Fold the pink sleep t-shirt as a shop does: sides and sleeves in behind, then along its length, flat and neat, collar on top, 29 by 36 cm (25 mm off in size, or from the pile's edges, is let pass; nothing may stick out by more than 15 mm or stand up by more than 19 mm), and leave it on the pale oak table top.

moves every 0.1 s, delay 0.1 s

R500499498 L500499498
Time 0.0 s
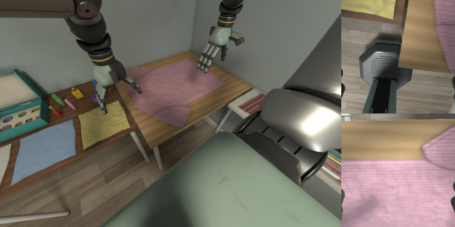C552 R553570383500600500419500441126t500425645i523574647m500574647r477574647e587490315 L454577331500600501581500559126t500576645i523426647m500426647r477426647e423494261 E463552

R500498498 L500498498
R500495498e498496502 L500495498e501497502
R500490499e498491502 L499491498e501492502
R499486498e499488502 L499487498e501488502
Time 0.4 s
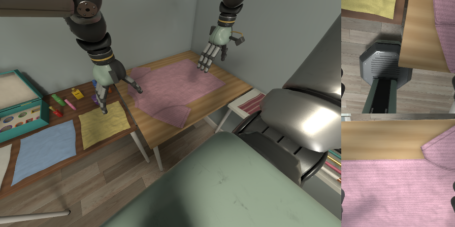C552 R553570383500600500419500441126t500425645i523574647m500574647r477574647e586490315 L454577331500600501581500559126t500576645i523426647m500426647r477426647e423495260 E463552

R499483498e499485502 L500483498e501485502
R500479498e498481502 L500479499e502481502
R500476498e497479501 L500476499e503479501
R500474499e496478501 L500475498e503479500
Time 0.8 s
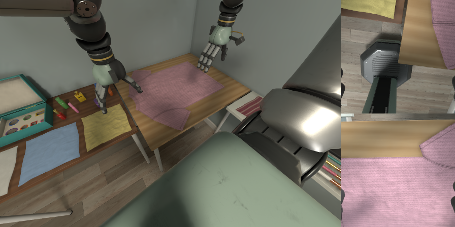C552 R553569383500600500419500441126t500425645i523574647m500574647r477574647e586489315 L454576331500600501581500559126t500576645i523426647m500426647r477426647e424494260 E463552

R500475499e497479501 L500476498e503479501
R500478498e498480502 L499478499e502480501
R500479498e499480502 L499479499e501481502
R500479498e499480502 L500479498e501481502
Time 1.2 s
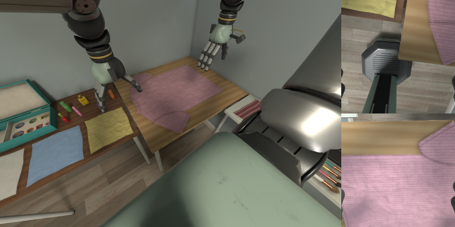C552 R553568383500600500419500441126t500425645i523574647m500574647r477574647e586490314 L454575331500600501581500559126t500576645i523426647m500426647r477426647e424495260 E463552

R500478498e498480502 L500479498e502480501
R500478498e498480502 L500479498e502480501
R500479498e498481502 L500480498e502482502
R499479499e498480502 L500479498e501481502
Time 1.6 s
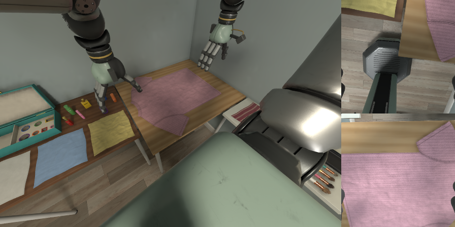C552 R553568383500600500419500441126t500425645i523574647m500574647r477574647e586489314 L454575331500600501581500559126t500576645i523426647m500426647r477426647e424494260 E463552

R499480499e498480503 L500480498e501481502
R500478498e498480502 L500479498e502480502
R500478498e499480502 L499479498e502481502
R500480498e499481502 L499480498e501481502
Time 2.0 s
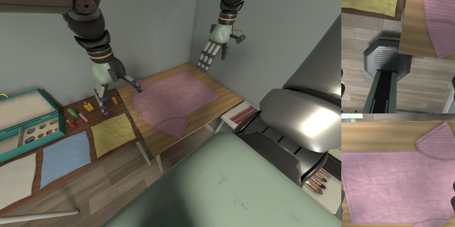C552 R553568383500600500419500441126t500425645i523574647m500574647r477574647e586490314 L454575330500600501581500559126t500576645i523426647m500426647r477426647e424495260 E463552

R500479498e498480502 L500479498e502481502
R500479498e498480502 L500479499e502481502
R500479498e498481502 L500479498e502481502
R500480498e499481503 L500480498e501481502
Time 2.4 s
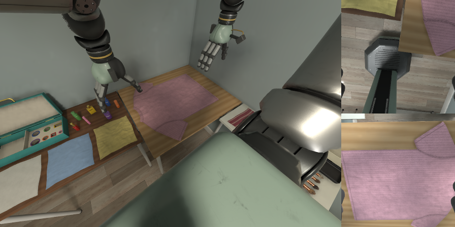C552 R553568383500600500419500441126t500425645i523574647m500574647r477574647e586490314 L454575331500600501581500559126t500576645i523426647m500426647r477426647e424495260 E463552

R499478498e498480502 L500479498e502480502
R499477498e498479502 L500478498e502480502
R500477498e498479502 L499478498e502480502
R500478498e498479502 L499478498e502480502
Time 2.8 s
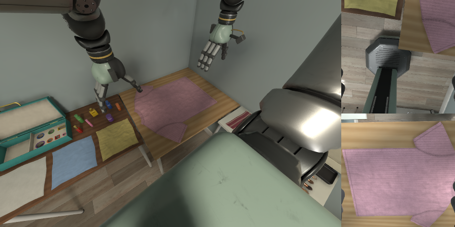C552 R553568383500600500419500441126t500425645i523574647m500574647r477574647e586490314 L454575330500600501581500559126t500576645i523426647m500426647r477426647e424495260 E463552

R500479498e498480502 L500479498e502480502
R500479498e498480502 L500479498e502480502
R500479498e498480503 L500479498e502481502
R500479498e498480503 L500479498e501481502
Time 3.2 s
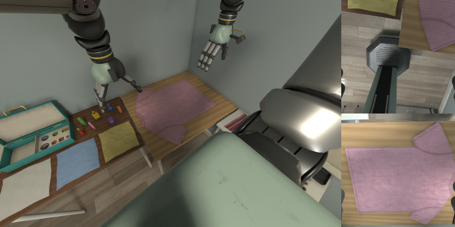C552 R553568383500600500419500441126t500425645i523574647m500574647r477574647e586489314 L454575331500600501581500559126t500576645i523426647m500426647r477426647e424494260 E463552

R499481498e499481503 L500482498e500482503
R499485498e501484504 L499486498e499484503
R500490498e500489504 L499490498e500490503
R500494498 L500494498e501496502
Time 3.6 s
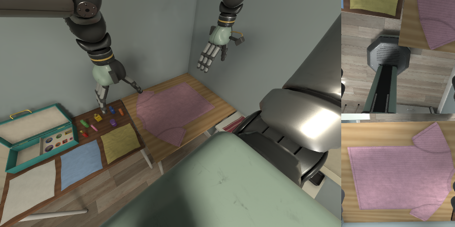C552 R553570383500600500419500441126t500425645i523574647m500574647r477574647e587490315 L454577331500600501581500559126t500576645i523426647m500426647r477426647e423495261 E463552

Le502499501
hold
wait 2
R500500498
R499503499500499501500
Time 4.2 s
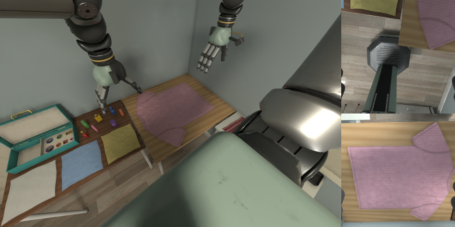C552 R553570383500600500419500441126t500425645i523574647m500574647r477574647e587490315 L454577331500600501581500559126t500576645i523426647m500426647r477426647e423495260 E463552

R499506501500498501500
R499509502501497502500
R499513502501496503500
R498516502500496503500e507515510
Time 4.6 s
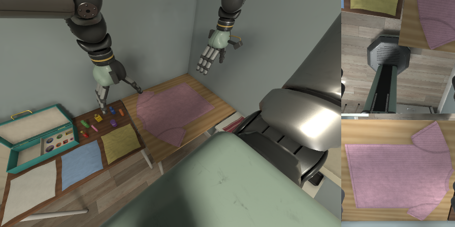C552 R553575384497600500422498438126t500425645i523574647m500574647r477574647e589493316 L454577331500600501581500559126t500576645i523426647m500426647r477426647e423495260 E463552

R497519504500496503500e508517512
R495522505501495504500e510519512
R494525505502494505500
R493529504502493506500
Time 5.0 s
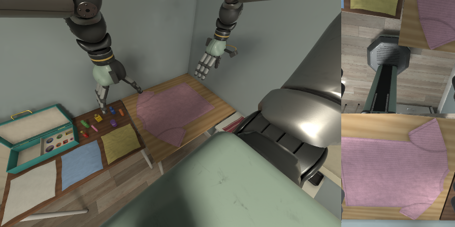C552 R551584387492600500426494433126t500425645i523574647m500574647r477574647e592498320 L454577331500600501581500559126t500576645i523426647m500426647r477426647e423494260 E463552

R492531503502493507500e513527512
R490533503502494508500e514532513
R488535503502494508500e513533512
R486537502503493508500e513536511
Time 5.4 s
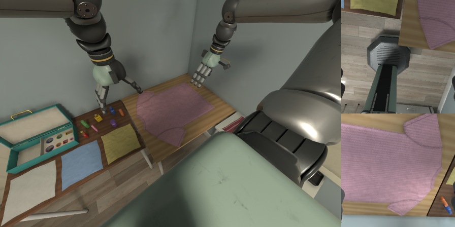C552 R546600389480598502435488425126t500425645i523574647m500574647r477574647e600513325 L454577331500600501581500559126t500576645i523426647m500426647r477426647e423494260 E463552

R483538501504494509500e514539509
R481539500504495510500e514541507
R479538499505495511500e513543505
R478537497505496511500e512545503
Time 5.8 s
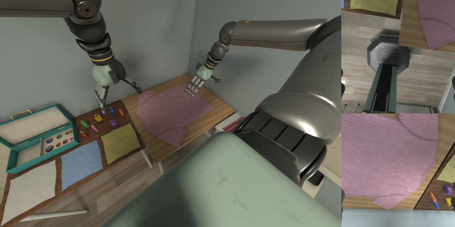C552 R539616391468594504443484419126t500425645i523574647m500574647r477574647e605526328 L454577330500600501581500559126t500576645i523426647m500426647r477426647e423494260 E463552

R476537495505498511500e510548501
R474538494506499511500e510551498
R473536494506500511500e508552494
R473533493506501511500e505551492
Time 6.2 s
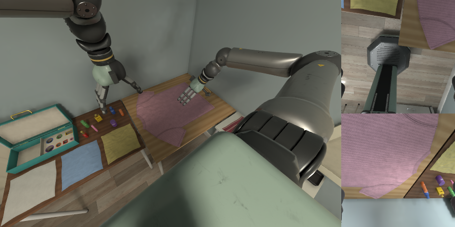C552 R525634390450586511450482416126t500425645i523574647m500574647r477574647e610552327 L454576330500600501581500559126t500576645i523426647m500426647r477426647e423494260 E463552

R473533490506503512500e504554488
R473530489506504511500e502553484
R474529489505506510500e499553482
R472526489505507510500e495555479
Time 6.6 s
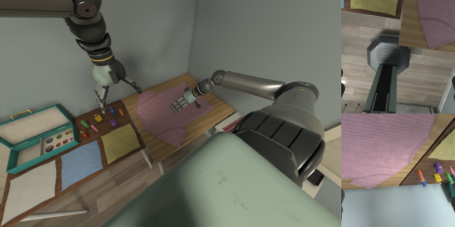C552 R514647387439577519449480416126t500425645i523574647m500574647r477574647e611570323 L454577330500600501581500559126t500576645i523426647m500426647r477426647e423494260 E463552

R474526488505508509500e493554475
R476523488504510508500e491550473
R478522487502511507500e488548471
R480521486501512507500e485546468
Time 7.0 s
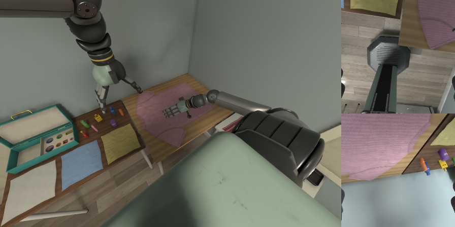C552 R503658383433567532441478423126t500425645i523574647m500574647r477574647e609593313 L454577331500600501581500559126t500576645i523426647m500426647r477426647e423494260 E463552

R482519486501513506500e483543465
R486517488500515504500e481540465
R492513494499518502500e478537465
R502508502497523500500e476533466
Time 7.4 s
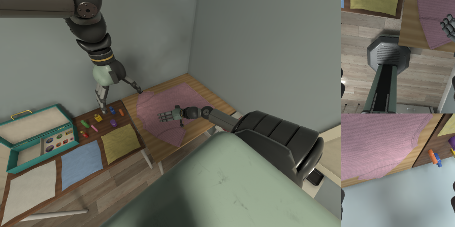C552 R496667379436562546428473437126t500425645i523574647m500574647r477574647e601612298 L454577331500600501581500559126t500576645i523426647m500426647r477426647e423494261 E463552

R512505507495528499500e473530467
R522503507493530499500e473525470
R527504502491530498500e473522472
R529506495489529498500e473519474
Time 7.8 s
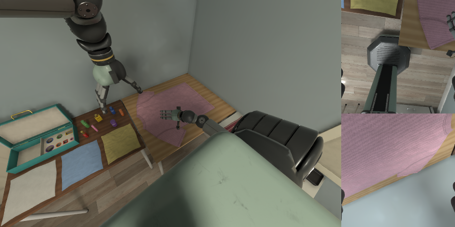C552 R505670383464569563407470480126t500425645i523574647m500574647r477574647e588627280 L454577331500600501581500559126t500576645i523426647m500426647r477426647e424495261 E463552

R530507488487528499500e472516475
R529509481485527499500e473514477
R525510476484525499500e474511480
R522509471484523500500e475509481
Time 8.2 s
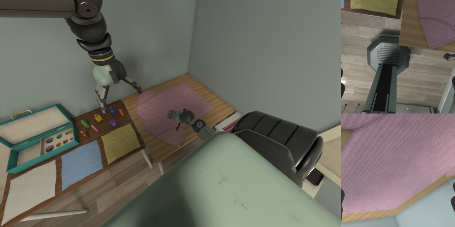C552 R516674377487581557407470520126t500425645i523574647m500574647r477574647e579632271 L454577331500600501581500559126t500576645i523426647m500426647r477426647e424494261 E463552

R519509467483522500500e476507482
R514508466484519501500
R511507464484517501500
R509505464484516501500
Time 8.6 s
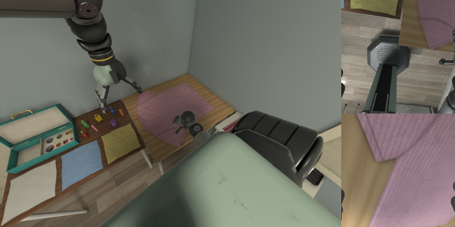C552 R524679362500593537419478554126t500425645i523574647m500574647r477574647e568635261 L454577331500600501581500559126t500576645i523426647m500426647r477426647e424495261 E463552

R505504465485514502500
R502503468486512502500
R501501471487510502500
R500500474489509502500
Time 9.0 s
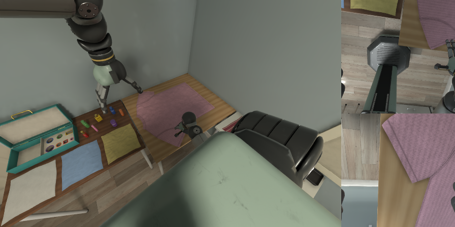C552 R526681347502599515432490572126t500425645i523574647m500574647r477574647e560636255 L454577331500600501581500559126t500576645i523426647m500426647r477426647e424495261 E463552

R499500478491507501500
R499499482493505501500
R499499487495504501500
R499499491496502501500
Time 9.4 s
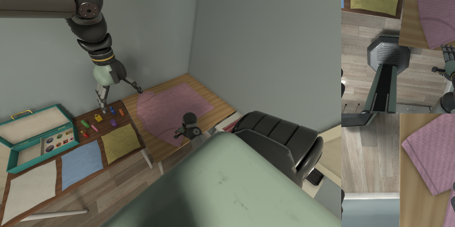C552 R526681338500600502440499580126t500425645i523574647m500574647r477574647e555636251 L454577331500600501581500559126t500576645i523426647m500426647r477426647e424495261 E463552

R499499495498501500500
hold
hold
hold
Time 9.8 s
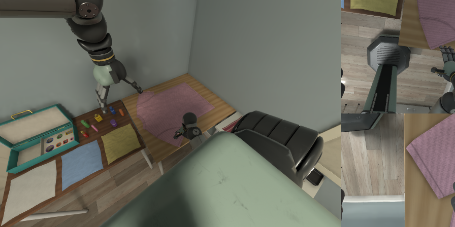C552 R526681337500600500441500581126t500425645i523574647m500574647r477574647e554636251 L454577331500600501581500559126t500576645i523426647m500426647r477426647e424495261 E463552

hold
hold
R500498498
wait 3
L500500498
L500501498
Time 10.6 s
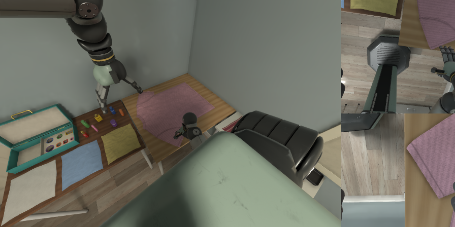C552 R526681337500600500441500581126t500425645i523574647m500574647r477574647e554636251 L454577331500600501581500559126t500576645i523426647m500426647r477426647e424495261 E463552

L502502498500500499500
L504504499500499497500
L506507499501498496500
L508509499501498496500
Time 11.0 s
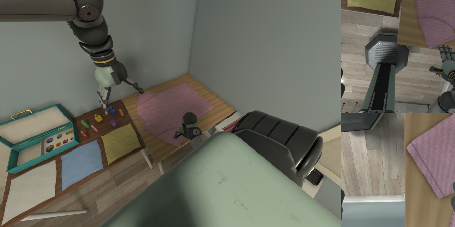C552 R526681337500600500441500581126t500425645i523574647m500574647r477574647e554636251 L455579331503600501580498560126t500576645i523426647m500426647r477426647e423496262 E463552

R499499498 L511511499500498495500
L513513499500498494500
L515514500500497493500
L517514500501496491500
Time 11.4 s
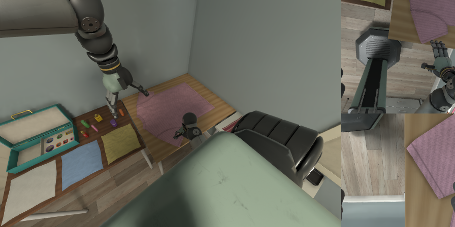C552 R526681337500600500441500581126t500425645i523574647m500574647r477574647e554636251 L462585332512599501577490563126t500576645i523426647m500426647r477426647e418502264 E463552

R500499499 L519515499500495490500
L521514499500495489500
L524514499500494488500
L526514498500492487500
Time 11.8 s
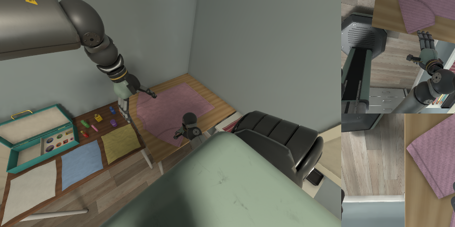C552 R526681337500600500441500581126t500425645i523574647m500574647r477574647e555636251 L471592332528596502569478569126t500576645i523426647m500426647r477426647e410512267 E463552

L527512498499491485500
L528510499499490484500
L528507499498488483500
L527503499497487482500
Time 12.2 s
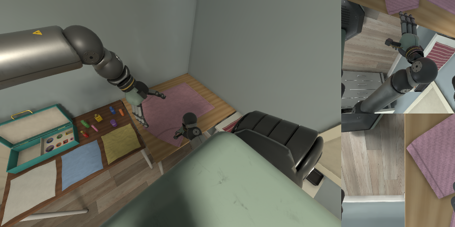C552 R526681337500600500441500581126t500425645i523574647m500574647r477574647e554636251 L483596333546589506554467578126t500576645i523426647m500426647r477426647e404522268 E463552

L528501500496486480500
L526498500495485479500
L523494501494483478500
L520490503493482477500
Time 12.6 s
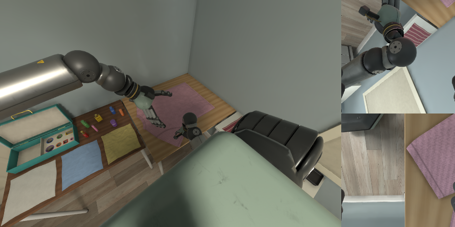C552 R526681337500600500441500581126t500425645i523574647m500574647r477574647e554636251 L496596334570570514519462590126t500576645i523426647m500426647r477426647e394544267 E463552

L515488505491481476500e486552489
L510486506489480476500e488552485
L504486507488480475500e490551482
L497485508487479474500e491550478
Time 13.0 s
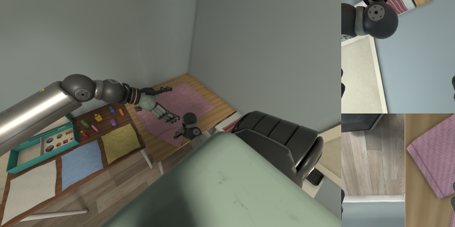C552 R526681337500600500441500581126t500425645i523574647m500574647r477574647e555636251 L501590337584547527484475595126t500576645i523426647m500426647r477426647e390560263 E463552

L490485509486479474500e493548475
L484486510485478473500e496548472
L477489510484477472500e499549468
L471492509484478472500e501546467
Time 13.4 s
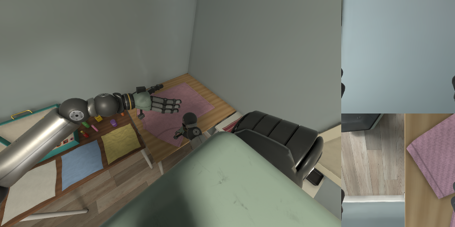C552 R526681337500600500441500581126t500425645i523574647m500574647r477574647e555636251 L496584342585521548450510586126t500576645i523426647m500426647r477426647e387582252 E463552

L466496509484478471500e504544465
L464500507484479472500e508541465
L463504505484479473500e511539465
L463508503485478475500e514536466
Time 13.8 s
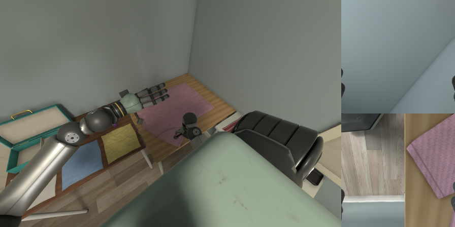C552 R526681337500600500441500581126t500425645i523574647m500574647r477574647e555636251 L478583347567501574440558554126t500576645i523426647m500426647r477426647e390605233 E463552

L462513501485478476500e518534466
L460517498484478476500e521533465
L461521494485478477500e523530466
L461525490485478478500e524528467
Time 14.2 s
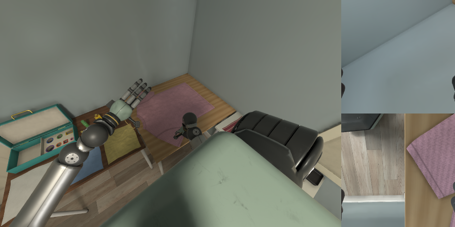C552 R526681337500600500441500581126t500425645i523574647m500574647r477574647e555636252 L462590348544501590451584522126t500576645i523426647m500426647r477426647e395616222 E463552

L461530486484478478500e526525467
L462534483484478480500e527521468
L463540478483478481500e529519468
L466544474482479483500e530517470
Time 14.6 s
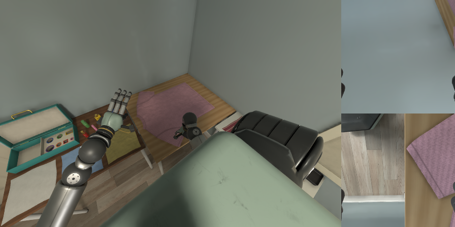C552 R526681337500600500441500581126t500425645i523574647m500574647r477574647e555636252 L444604342514515598479597488126t500576645i523426647m500426647r477426647e406626207 E463552

L468549470480479485500e532515471
L473551466479480488500e532512474
L477556461478481489500e534510474
L483555458478484491500e534508477
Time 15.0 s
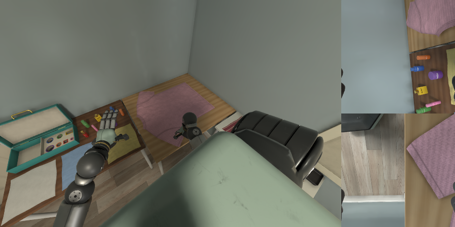C552 R526681337500600500441500581126t500425645i523574647m500574647r477574647e555636252 L429630326489547588512588454126t500576645i523426647m500426647r477426647e422634191 E463552

L488556453476485491500e534506478
L493553450476487491500e533504480
L498550448476489492500e531502482
L502545447476490492500
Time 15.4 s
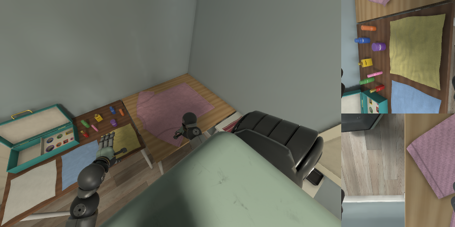C552 R526681337500600500441500581126t500425645i523574647m500574647r477574647e554636252 L425655303482576562535564431126t500576645i523426647m500426647r477426647e438635180 E463552

L505539447477492492500
L508533448479493493500
L510529450481494493500
L510524454482495493500
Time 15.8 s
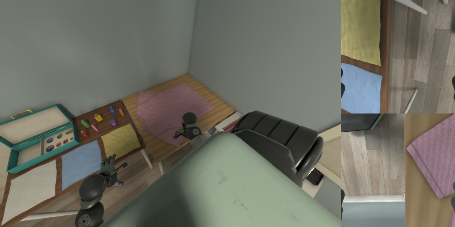C552 R525681337500600500441500581126t500425645i523574647m500574647r477574647e554636252 L427669282486592536548538421126t500576645i523426647m500426647r477426647e446635174 E463552

L512519457484495493500
L512515461486496494500
L512512465487497494500
L510509471489497495500
